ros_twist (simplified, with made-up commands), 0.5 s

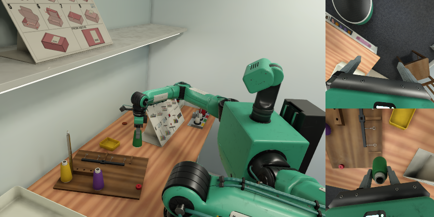R 527 -337 177, 1 1 -100, 1 -100 -1, 43. L 433 488 385, 0 0 -100, 0 100 0, 110. Base. Camera 516 779 881, -9 -90 -43, -99 6 8

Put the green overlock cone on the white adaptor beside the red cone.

right_twist: {linear: {x: -0.204, y: -0.138, z: 0.029}, angular: {x: -0.02, y: -0.01, z: 0.00}}
right_gripper: {position: 0.039}
left_twist: {linear: {x: 0.000, y: -0.001, z: 0.000}, angular: {x: 0.00, y: 0.00, z: 0.00}}
left_gripper: {position: 0.110}
cmd_vel: {linear: {x: 0.000, y: 0.000}, angular: {z: 0.000}}
